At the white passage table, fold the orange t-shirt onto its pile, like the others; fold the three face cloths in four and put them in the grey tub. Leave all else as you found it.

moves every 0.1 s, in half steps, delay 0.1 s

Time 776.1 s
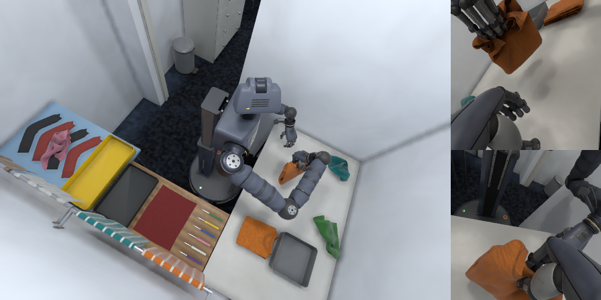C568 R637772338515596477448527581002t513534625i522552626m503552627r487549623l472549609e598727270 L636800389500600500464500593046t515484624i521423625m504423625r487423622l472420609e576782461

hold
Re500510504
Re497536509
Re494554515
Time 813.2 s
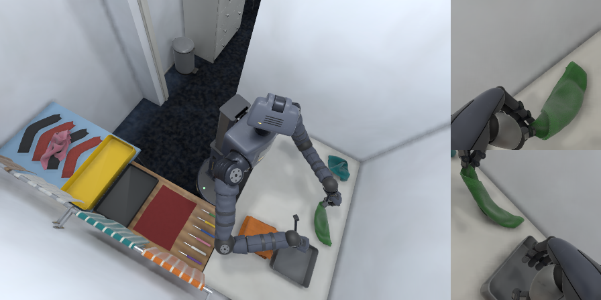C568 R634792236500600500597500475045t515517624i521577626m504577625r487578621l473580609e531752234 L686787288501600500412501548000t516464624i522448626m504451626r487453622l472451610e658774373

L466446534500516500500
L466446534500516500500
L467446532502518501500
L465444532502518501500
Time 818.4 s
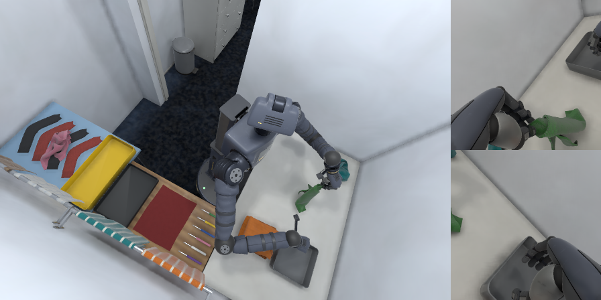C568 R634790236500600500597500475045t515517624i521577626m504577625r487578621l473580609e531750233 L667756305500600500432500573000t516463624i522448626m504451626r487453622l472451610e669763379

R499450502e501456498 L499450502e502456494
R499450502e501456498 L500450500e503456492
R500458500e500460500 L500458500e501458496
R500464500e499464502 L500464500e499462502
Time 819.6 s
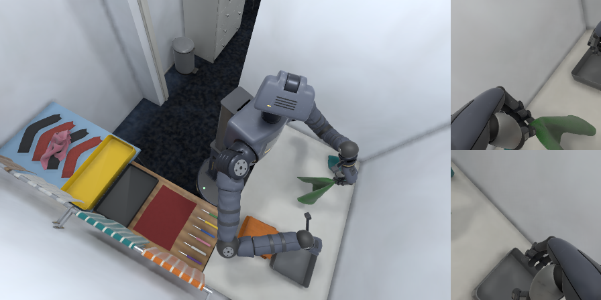C568 R634762236500600500597500475045t515517624i521577626m504577625r487578621l473580609e531723233 L667728305500600500432500573000t516463624i522448626m504451626r487453622l472451610e669735378

R499474502e497466503 L500474500e495468507
Le495484507
hold
R500500500
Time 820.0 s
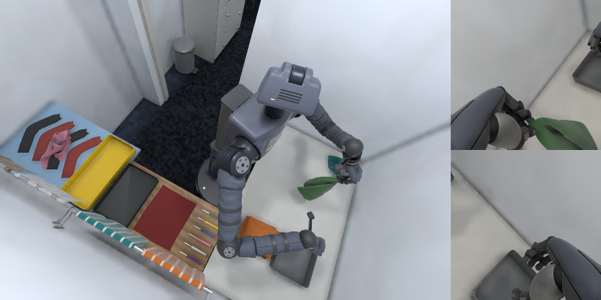C568 R634757236500600500597500475045t515517624i521577626m504577625r487578621l473580609e531717234 L667723305500600500432500573000t516463624i522448626m504451626r487453622l472451610e668729380

R501496498
hold
hold
hold
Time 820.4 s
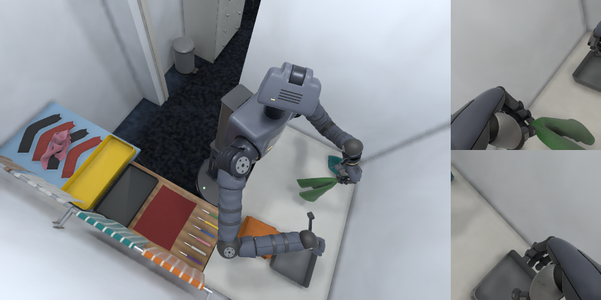C568 R634757236500600500597500475045t515517624i521577626m504577625r487578621l473580609e531717234 L667723305500600500432500573000t516463624i522448626m504451626r487453622l472451610e668729380

hold
hold
hold
hold
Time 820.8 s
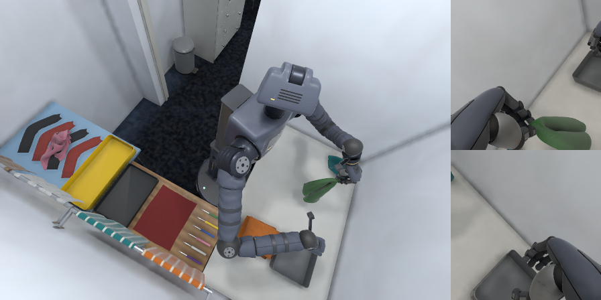C568 R634757236500600500597500475045t515517624i521577626m504577625r487578621l473580609e531717234 L667723305500600500432500573000t516463624i522448626m504451626r487453622l472451610e668729380

hold
hold
hold
hold
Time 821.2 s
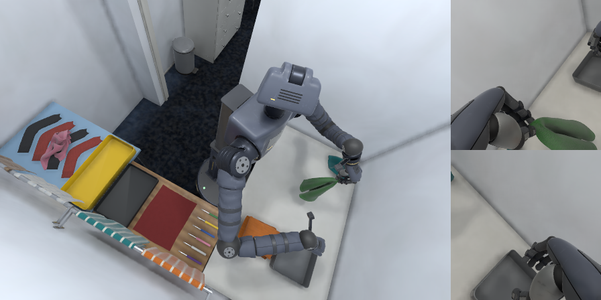C568 R634757236500600500597500475045t515517624i521577626m504577625r487578621l473580609e531717234 L667723305500600500432500573000t516463624i522448626m504451626r487453622l472451610e668729380

hold
hold
hold
hold
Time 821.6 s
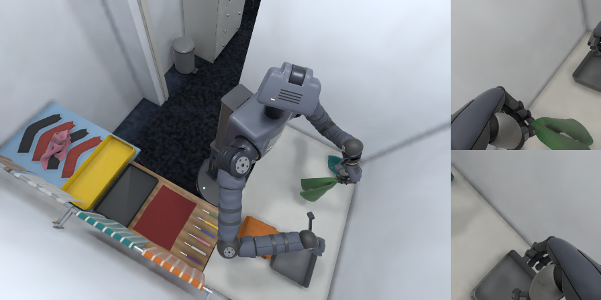C568 R634757236500600500597500475045t515517624i521577626m504577625r487578621l473580609e531717234 L667723305500600500432500573000t516463624i522448626m504451626r487453622l472451610e668729380

hold
hold
hold
hold
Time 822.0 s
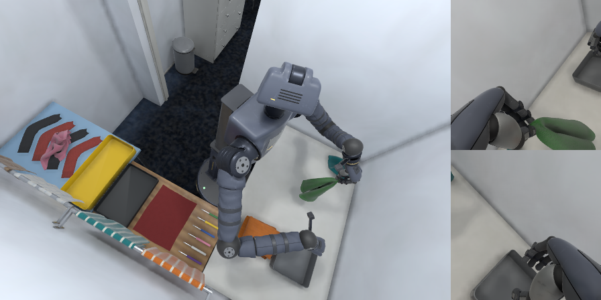C568 R634757236500600500597500475045t515517624i521577626m504577625r487578621l473580609e531717234 L667723305500600500432500573000t516463624i522448626m504451626r487453622l472451610e668729380

hold
hold
hold
hold
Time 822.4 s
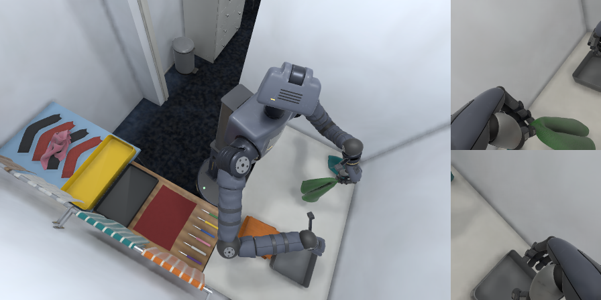C568 R634757236500600500597500475045t515517624i521577626m504577625r487578621l473580609e531717234 L667723305500600500432500573000t516463624i522448626m504451626r487453622l472451610e668729380

hold
hold
hold
hold
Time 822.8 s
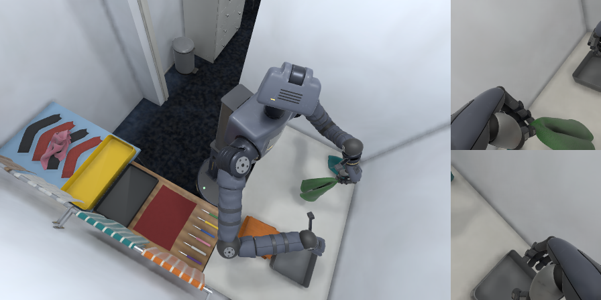C568 R634757236500600500597500475045t515517624i521577626m504577625r487578621l473580609e531717234 L667723305500600500432500573000t516463624i522448626m504451626r487453622l472451610e668729380

hold
hold
hold
hold
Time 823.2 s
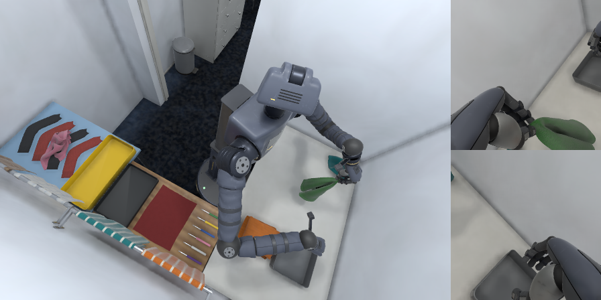C568 R634757236500600500597500475045t515517624i521577626m504577625r487578621l473580609e531717234 L667723305500600500432500573000t516463624i522448626m504451626r487453622l472451610e668729380

hold
hold
hold
hold
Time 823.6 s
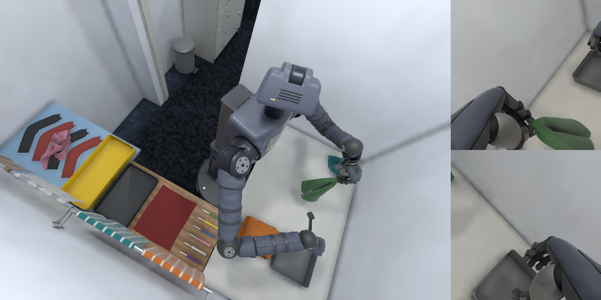C568 R634757236500600500597500475045t515517624i521577626m504577625r487578621l473580609e531717234 L667723305500600500432500573000t516463624i522448626m504451626r487453622l472451610e668729380

hold
hold
hold
hold
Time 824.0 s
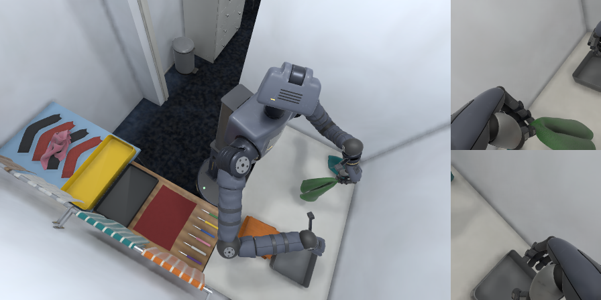C568 R634757236500600500597500475045t515517624i521577626m504577625r487578621l473580609e531717234 L667723305500600500432500573000t516463624i522448626m504451626r487453622l472451610e668729380

hold
hold
hold
hold
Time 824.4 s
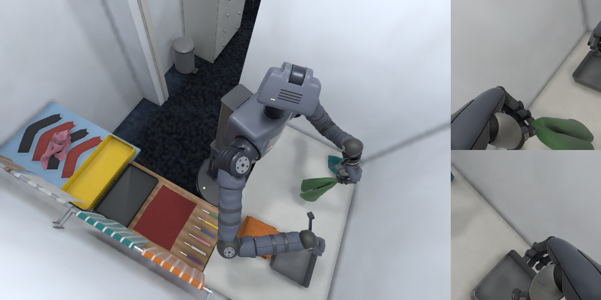C568 R634757236500600500597500475045t515517624i521577626m504577625r487578621l473580609e531717234 L667723305500600500432500573000t516463624i522448626m504451626r487453622l472451610e668729380

hold
hold
hold
hold
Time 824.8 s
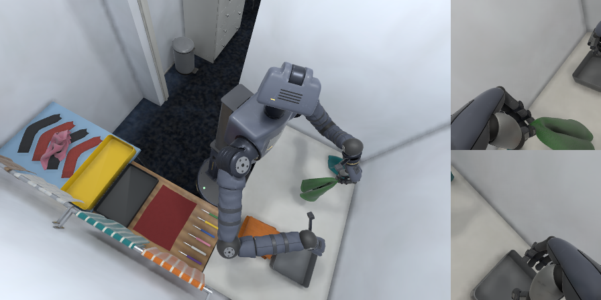C568 R634757236500600500597500475045t515517624i521577626m504577625r487578621l473580609e531717234 L667723305500600500432500573000t516463624i522448626m504451626r487453622l472451610e668729380

hold
hold
hold
hold
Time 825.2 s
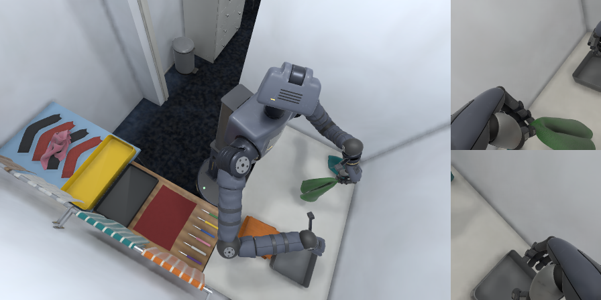C568 R634757236500600500597500475045t515517624i521577626m504577625r487578621l473580609e531717234 L667723305500600500432500573000t516463624i522448626m504451626r487453622l472451610e668729380

hold
hold
hold
hold
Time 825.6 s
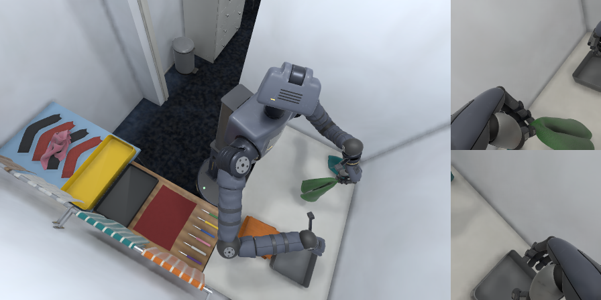C568 R634757236500600500597500475045t515517624i521577626m504577625r487578621l473580609e531717234 L667723305500600500432500573000t516463624i522448626m504451626r487453622l472451610e668729380

hold
hold
hold
hold
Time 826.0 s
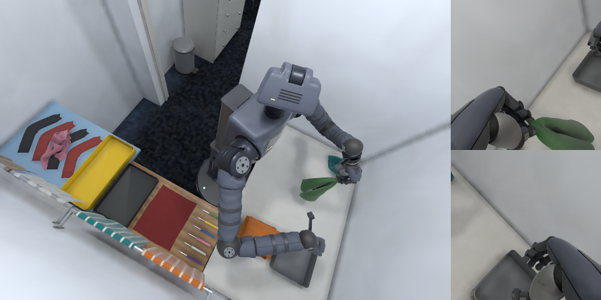C568 R634757236500600500597500475045t515517624i521577626m504577625r487578621l473580609e531717234 L667723305500600500432500573000t516463624i522448626m504451626r487453622l472451610e668729380

hold
hold
hold
hold
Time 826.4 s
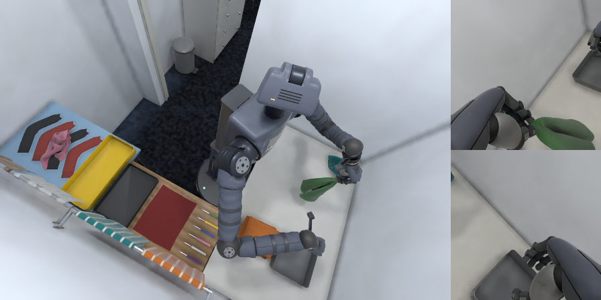C568 R634757236500600500597500475045t515517624i521577626m504577625r487578621l473580609e531717234 L667723305500600500432500573000t516463624i522448626m504451626r487453622l472451610e668729380

hold
hold
hold
hold
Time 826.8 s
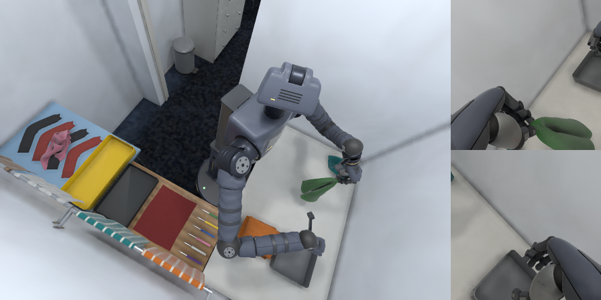C568 R634757236500600500597500475045t515517624i521577626m504577625r487578621l473580609e531717234 L667723305500600500432500573000t516463624i522448626m504451626r487453622l472451610e668729380

hold
hold
hold
hold
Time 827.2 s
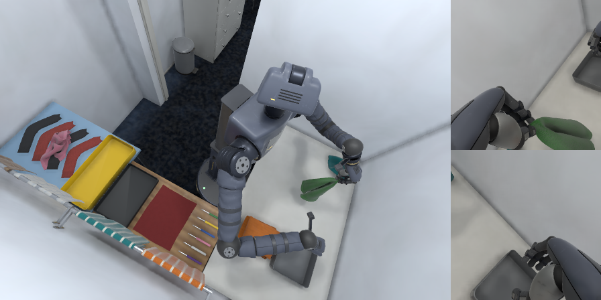C568 R634757236500600500597500475045t515517624i521577626m504577625r487578621l473580609e531717234 L667723305500600500432500573000t516463624i522448626m504451626r487453622l472451610e668729380

hold
hold
hold
hold
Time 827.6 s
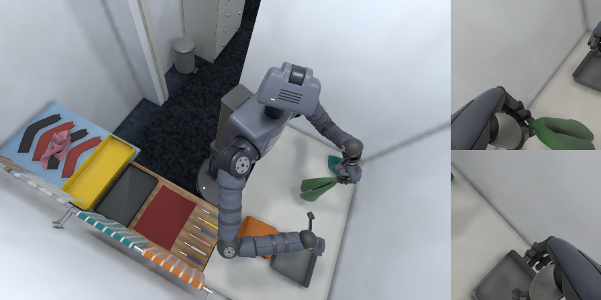C568 R634757236500600500597500475045t515517624i521577626m504577625r487578621l473580609e531717234 L667723305500600500432500573000t516463624i522448626m504451626r487453622l472451610e668729380

hold
hold
hold
R494500504501504498500t500498501i500502500m500502501r500501500l500502500 L501498498500498500500e506494500
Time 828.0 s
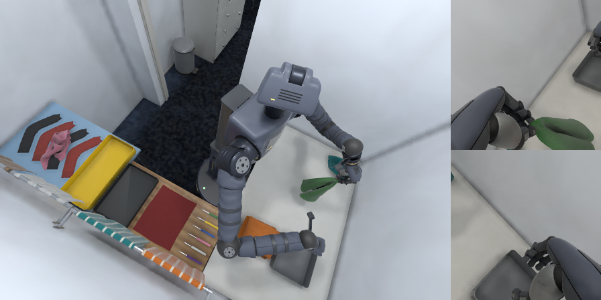C568 R634757236500600500597500475045t515517624i521577626m504577625r487578621l473580609e531717234 L667723305500600500432500573000t516463624i522448626m504451626r487453622l472451610e668729380

R487500506502508494500t500495501i500505500m500505501r500505500l500505500 L501500498500496500500e510488502
R478500509503510491500t500495500i500505500m500505500 L499500497500496500500e510488502
R472500513506514489500 L500498496500494500500e511486500
R468502518507520486500 L500498494500492500500e510486497
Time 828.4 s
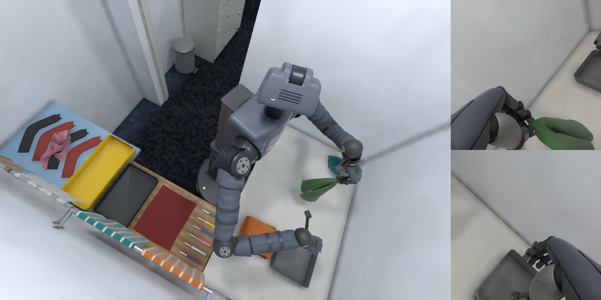C568 R631757238505600502595496469055t515512625i521582626m504582625r487583621l473584609e526718234 L667723305500600500430500572000t516463624i522448626m504451626r487453622l472451610e670728380

R465502519506522483500 L500500494500492500500e508488496
R465504519506522483500 L500500494500492500500e508488495
R465504519508522484500 L501500492500492500500e509486493
R467506520508522484500 L501502492500490500500e509486493
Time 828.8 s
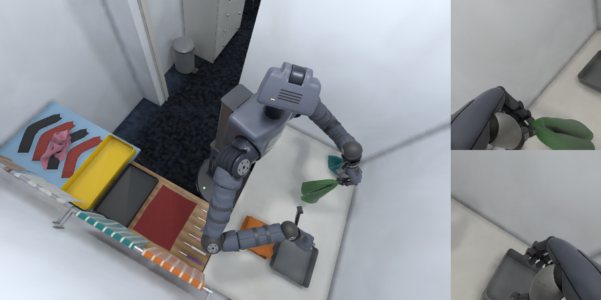C568 R623757242518598505587487453056t515511624i521582626m504582625r487583621l473585609e515720237 L667723303500600500426500567000t516463624i522448626m504451626r487453622l472451610e672725379

R469506521507520486500 L501500492500490500500e507486492
R472506519507520486500 L500500494500492500500e507488492
R473506520508522484500 L499500491500492500500e507488492
R476508519506522483500 L501502492500490500500e505488491
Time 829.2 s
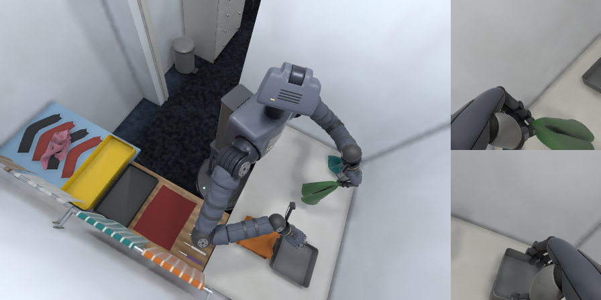C568 R617758247531595507576480439056t515511624i521582626m504582625r487583621l473585609e505723242 L668723301500600500421500562000t516463624i522448626m504451626r487453622l472451610e674722377

R479508518506522483500 L501500492500490500500e505490491
R479508518508522484500 L499500491500492500500e508488490
R480508518508522484500 L499500491500492500500e509482493
R485508518508522484500 L501500492500490500500e509480493
